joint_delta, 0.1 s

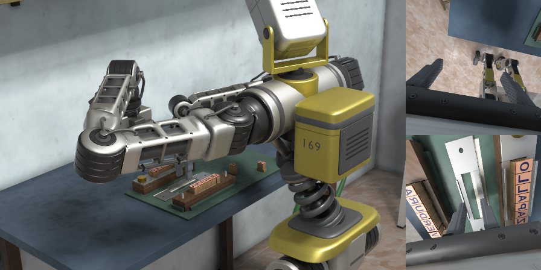R joints 70 20 -84 80 -109 85 -32, 482 -71 51, 0 -1 -100, 100 2 0, 28. L joints 109 81 -87 134 -73 103 -125, 287 295 272, 0 0 -100, 0 -100 0, 110. Torso joints 415. Base. Camera -811 1214 895, 64 -68 -37, -74 -68 -3

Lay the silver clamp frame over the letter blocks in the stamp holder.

R500500500500500500500530
